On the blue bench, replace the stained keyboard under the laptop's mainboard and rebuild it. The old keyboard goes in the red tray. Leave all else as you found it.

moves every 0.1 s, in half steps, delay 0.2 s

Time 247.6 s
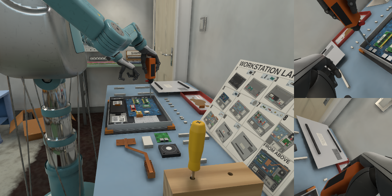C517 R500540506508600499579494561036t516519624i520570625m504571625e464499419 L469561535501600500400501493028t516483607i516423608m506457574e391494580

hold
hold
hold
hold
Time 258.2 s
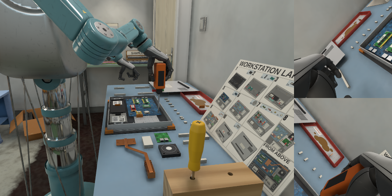C517 R509539456506599492597496525036t514519624i520570625m504571625e462501383 L469561535501600500400501493028t516483607i516423608m506457574e391494580

Rt505530492
hold
hold
hold
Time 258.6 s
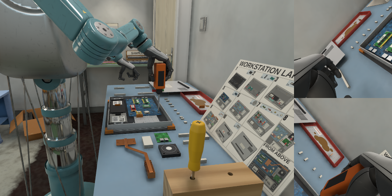C517 R509539456506599492597496525036t514519624i520570625m504571625e462501383 L469561535501600500400501493028t516483607i516423608m506457574e391494580

hold
hold
hold
hold
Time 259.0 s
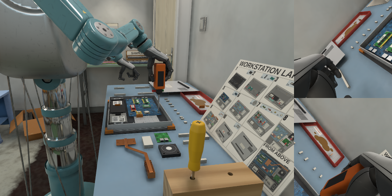C517 R509540456506599492597496525036t515519624i520570625m504570625e462501383 L469561535501600500400501493028t516483607i516423608m506457574e391494580

hold
hold
hold
hold
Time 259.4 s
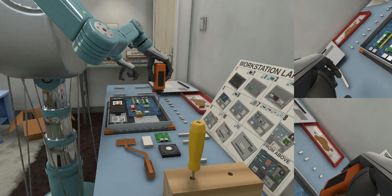C517 R509540456506599492597496525036t513519624i520570625m504571625e462501383 L469561535501600500400501493028t516483607i516423608m506457574e391494580

hold
Rt513530492m499488497
Rt517531492i499484495
Rt520531492
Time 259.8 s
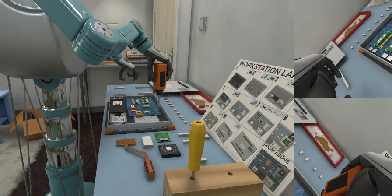C517 R509540456506599492597496526036t505519623i521568624m505572625e462501383 L469561535501600500400501493028t516483607i516423608m506457574e391494580

Rt522532492i499486496
Rt523532491
Rt524533491
hold
Rt525533491
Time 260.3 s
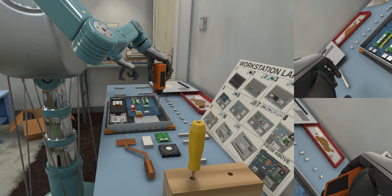C517 R509540456507599492596496527035t503519623i521566624m505572625e462501382 L469561535501600500400501493028t516483607i516423608m506457574e391494580

hold
hold
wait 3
R500502496500494502500
R498494496500482502500
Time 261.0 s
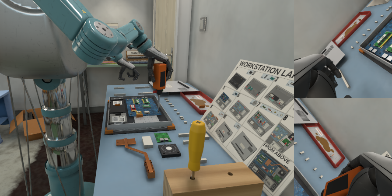C517 R509540456507599492596496527036t505518624i521566624m505572625e462501382 L469561535501600500400501493028t516483607i516423608m506457574e391494580

R498492498500474500500e508482474
R498490498500472500500e508478472
R500490500500470500500
R500490500502470500500
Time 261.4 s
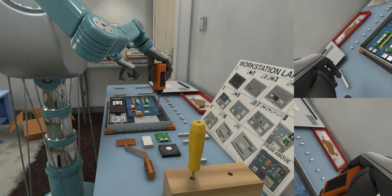C517 R509539455507599493591496541036t510518624i521568625m504571625e462498378 L469561535500600500400500493028t516483607i516423608m506457574e391494580

R500492502502470500500t515532489i499482494
R500492502502470500500
R500492502500468500500t510532490m500492497
R500492500500468500500
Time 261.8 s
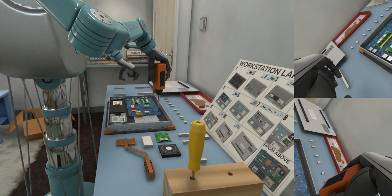C517 R509539455509599495577497564036t521519625i520570625m503569625e463494373 L469561535501600500400501493028t516483607i516423608m506457574e391494580

R498492500502474500500t505530491i500480494
R498492500502480500500t501529491m500494498
R498492500502486500500t498529492
Rt496529492
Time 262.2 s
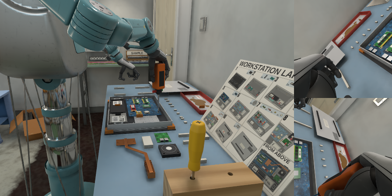C517 R509539455510599497561497579034t529520624i519571625m503567625e464490369 L469561535500600500400501493028t516483607i516423608m506457574e391494580

Rt494528492
hold
Rt493528492m501495498
hold
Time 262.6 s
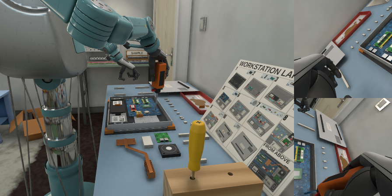C517 R509538455510600498558496582034t527521624i519571625m503567625e465489368 L469561535501600500400501493028t516483607i516423608m506457574e391494580

Rt493528492
R498488504498500498500
R493468510494500496500t494529491
R489452509491500491500
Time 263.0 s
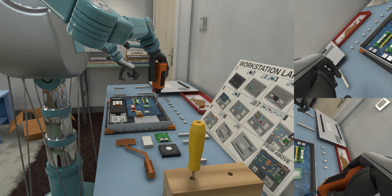C517 R509538455510599498558496581035t522520625i519571625m503569625e465489368 L469561535501600500400501493028t516483607i516423608m506457574e391494580

R490446503487504491500
R497454486488512493500
R509470460494524498500t498529492i501480494m501490497e501484484
R516484439498534500500e490486467 L499498488500504500500t501494500i501505500
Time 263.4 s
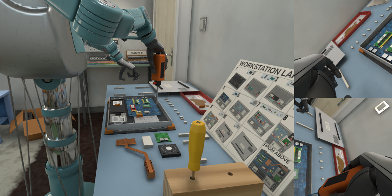C517 R507529456515598490559499580036t518520625i519571625m503571625e467487370 L469561535501600500400501493028t516483607i516423608m506457574e391494580

R521492429500538500500e484490463 L496496468500510500500
R521496427500538500500 L492492443500520502500i500505500
R523496425500538500500 L489488423500526502500i500504500
R521494425500538500500 L488484411500530500500
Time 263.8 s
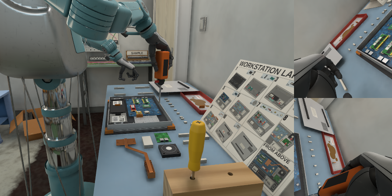C517 R510526445513598486575499567036t515519625i521570625m504571626e466485365 L469560532501600500400501496022t517479607i517427608m506457574e391495580

R523494425500538500500 L488484405498532500500
R523496423498536500500 L489486419498528500500t500500499i501504499m500500499
R523496423498536500500 L492490441500520500500i500500499m500500501
R521494425498538500500 L494494464500512502500t500499499i500502499m500500499
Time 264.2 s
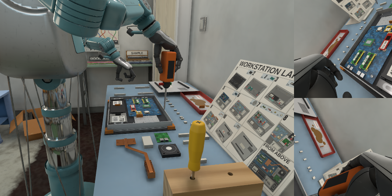C517 R515525429509598484590499544036t515519625i521570625m504571626e461483358 L466557515500600500401500517018t517477607i517431608m506457574e395500575

R521494427500538500500 L497496480500508502500t500499500i500498500m500500501
R523494425500538500500e489482477 L499498492i500499501e508498501
R523496425498536500500 Le504496504
R523494425498536500500
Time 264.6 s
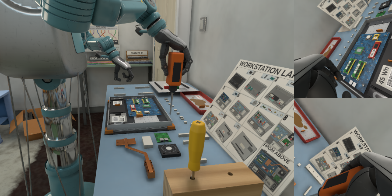C517 R520525411503598482599500514036t515519625i521570625m504571626e458481353 L465556505499600500404499528017t517476606i517432607m506457574e399503572

R521496425500538500500
R521494425500538500500
R521494423498538500500
R523494425498536500500
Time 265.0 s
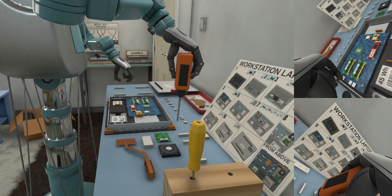C517 R524524395498598481599500487036t515519625i521570625m504571626e456478349 L465556505499600500404499528017t517476606i517431608m506457575e399503572

R523494425500536500500
R523494425500538500500
R521494423498538500500
R521496425498536500500
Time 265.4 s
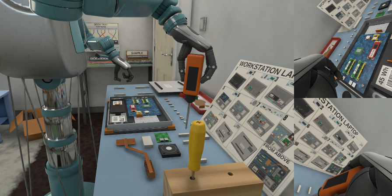C517 R528523381493598482593500464036t515519625i521570625m504571626e455476347 L465556505499600500404499528017t517476606i517431608m506457575e399503572

R523494423500536500500e508490501
R523494423500538500500e512490505
R521494425498538500500e513492509
R521494427498536498500t502530491
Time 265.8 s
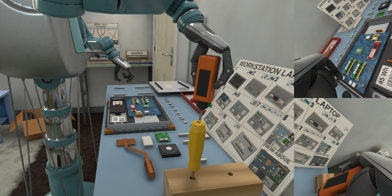C517 R532523365488598485580500440036t515519625i521570625m504571626e456475347 L465556505499600500404499528017t517476606i517431608m506457575e399503572

R521494425498536498500
R521494423498536500500
R523494425500536500500
R520496439500532500500
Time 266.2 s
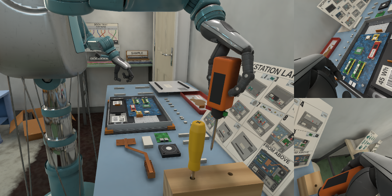C517 R537522347484598489558500419036t515519625i521570625m504571626e459474350 L465556505499600500404499528017t517476606i517431608m506457575e399502572

R513496457498522500500
R506496476498512500500
R503496490
hold
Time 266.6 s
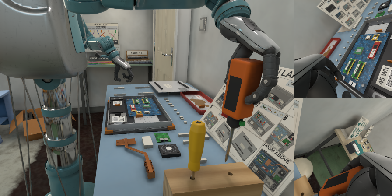C517 R541522335482598492541500409036t515519625i521570625m504571626e465472355 L465556505499600500404499528017t517476606i517431608m506457575e399502572

hold
R500498502
hold
R500502502498508498500
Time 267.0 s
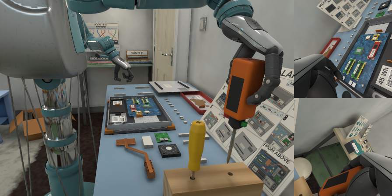C517 R541521335482598492540500408036t515519625i521570625m504571626e466472356 L465556505499600500404499528017t517476606i517431608m506457575e399502572

R502506502496518498500
R504508504494526498500
R502508504494530498500
R502508504494526498500
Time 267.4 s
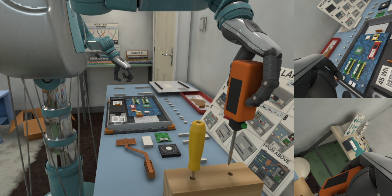C517 R541523335482598492532498405036t515519625i521570625m504571626e467473358 L465556505499600500404499528017t517476606i517431608m506457575e399502572

R502504502496520498500
R500502502496512498500
R500500502498506498500
Rt503530491i499481494
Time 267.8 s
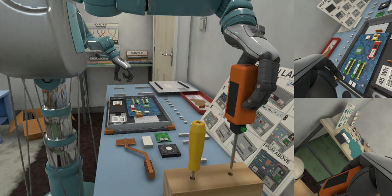C517 R542524336482598492515494401036t515519625i521570625m504571626e472473365 L465556505499600500404499528017t517476606i517431608m506457575e399502572

hold
hold
R500508498500502502500
R500518498
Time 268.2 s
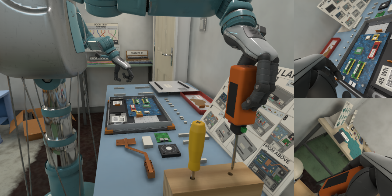C517 R542525336483598491514494401036t515519625i521570625m504571626e473473366 L465556505499600500404499528017t517476606i517431608m506457575e399502572

R500522500500502502500
R500520500
R500512500
hold
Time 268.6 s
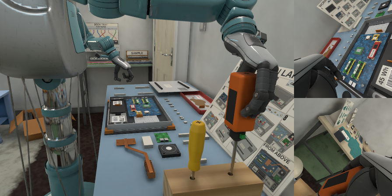C517 R542528335482598492513494401036t516519625i521570625m504571626e474473368 L465556505499600500404499528017t517476606i517431608m506457575e399502572

R498498500
hold
hold
hold
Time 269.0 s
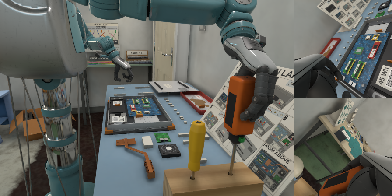C517 R541530335481598492513494401036t516519625i521570625m504571626e474473369 L465556505499600500404499528017t517476606i517431608m506457575e399502572

R500520500
R500540500
R500552500
R502550500
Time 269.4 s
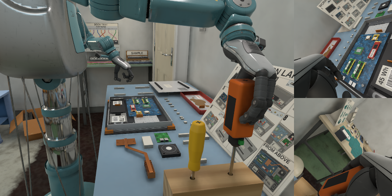C517 R541531335482598492513494401036t516519625i521570625m504571626e474474370 L465556505499600500404499528017t517476606i517431608m506457575e399502572

R502540500
R500526502
hold
hold
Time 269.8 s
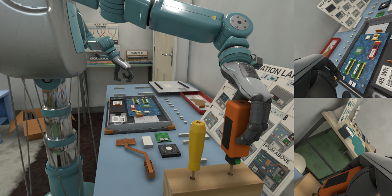C517 R541542335481598492512494401036t516519625i521570625m504571626e478474379 L465556505499600500404499528017t517476606i517431608m506457575e399502572

hold
hold
R500500500t501523494i499485496m501492497
Rt500508499i500495499m500497499
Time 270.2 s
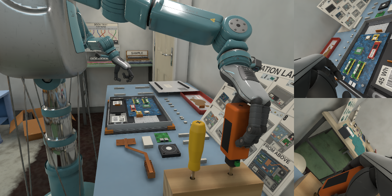C517 R541543336482598492513494401036t516519625i521570625m504571626e479474381 L465556505499600500404499528017t517476606i517431608m506457575e399502572

Rt500499500i500501500m500501500
Rt500499500
Rt500499500i500502500m500502500
Rt500499500i500502500m500503500
Rt500496500i500506500m500506500
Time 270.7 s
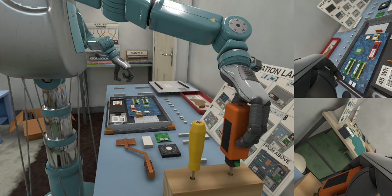C517 R541543335482598492513494401040t516517625i521572625m504572626e479474381 L465556505499600500404499528017t517476606i517431608m506457575e399502572

Rt500491499i500511500m500510500
Rt500493500i500510500m500509500
hold
Rt500499500
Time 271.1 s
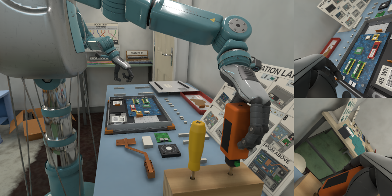C517 R541543335482598491513494401054t515511624i521580626m504580626e479474381 L465556505499600500404499528017t517476606i517431608m506457575e399502572

hold
Rt500501500
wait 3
R500498500
R502480500
R502458498
R498442498
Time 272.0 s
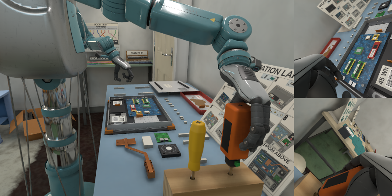C517 R541543336481598492513494401059t515509625i521584625m504584626e479474381 L465556505499600500404499528017t517476606i517431608m506457575e399502572

R498432500
R498428500
R500428500e494474468
R500442500
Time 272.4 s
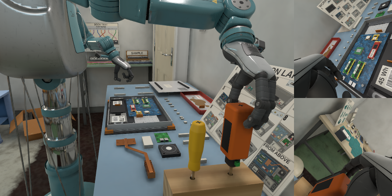C517 R541530335482598491513493401059t515509625i521584625m504584626e474474370 L465556505499600500404499528017t517476606i517431608m506457575e399502572

R500456500
R500474500
R500486500
hold
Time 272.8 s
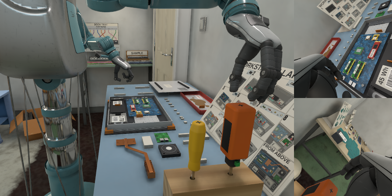C517 R542519335482598491513494401059t515509625i521584625m504584626e473470365 L465556505499600500404499528017t517476606i517431608m506457575e399503572

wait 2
Rt500499500i500502500
Rt500495501i499507501m500489496
Rt500487500i497514500m501470480
Rt500482499i495518499m502463462
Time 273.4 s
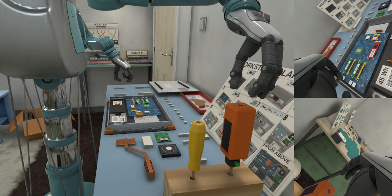C517 R541518336482598492513494401060t515509625i521584625m504584626e474469365 L465556505499600500404499528017t517476606i517431608m506457575e399503572

Rt500484498i496514498m502473459
hold
hold
Rm500499494
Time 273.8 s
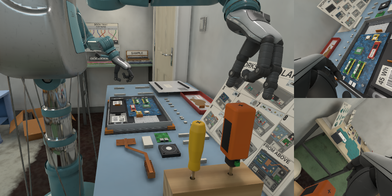C517 R541518336482598492513494401066t515494625i517601625m505549597e474469365 L465556505499600500404499528017t517476606i517431608m506457575e399503572

Rm500500495
R490500501502494500500t500505501i499494501
R472500506502486500500t500510501i500488501
R449500511504476498500t500514501i500489500
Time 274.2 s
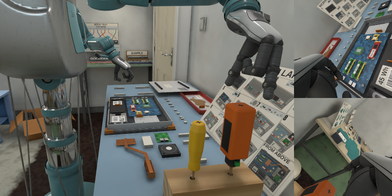C517 R541518336482598492513494401070t515488623i516604624m506543576e474469365 L465556505499600500404499528017t517476606i517431608m506457575e399503572

R433500516504470498500t500513500i500493499
R423500519506466498500t500512500i500493499
R422500521506464500500t500513500i500488500
R424500521506464500500t500513500i500488500
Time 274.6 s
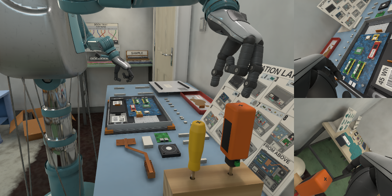C517 R534518337484598491525495403052t515500624i516591626m506543574e461473351 L465556505499600500404499528017t517476606i517431608m506457575e399503572

R426500523506466500500t500511500i500488500
R430504525506466500500t500502500i500496500
R438508528506464500500t501515497i502483497m500500498
R448514531508464501500t500501500i500497500m501500500
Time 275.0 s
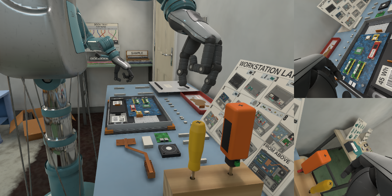C517 R517518342488599490551498414029t515517624i515577625m506543574e444467336 L465556505499600500404499528017t517476606i517431608m506457575e399503572

R456520535508464499500t499502500m500500501
R463528542506464498500t499497501m500500501
R469536550506464500500
R480546559506466500500
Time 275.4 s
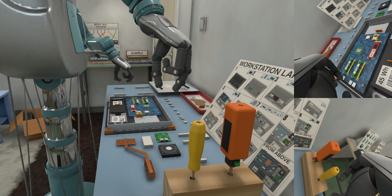C517 R506521349491599491572500431020t515522624i516570625m506543574e433455330 L465556505499600500404499528017t517476606i517431608m506457575e399503572

R494556566506466498500
R507562571506466498500
R513564571506466498500
R517564571506466498500e521560519
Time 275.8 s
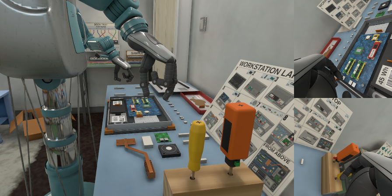C517 R501530361494600492587502451021t515521624i516572625m506543574e432456329 L465556505499600500404499528017t517476606i517431608m506457575e399503572

R517564571506466498500
R517562571504466498500
R515564569504466498500
R517564571506466496500
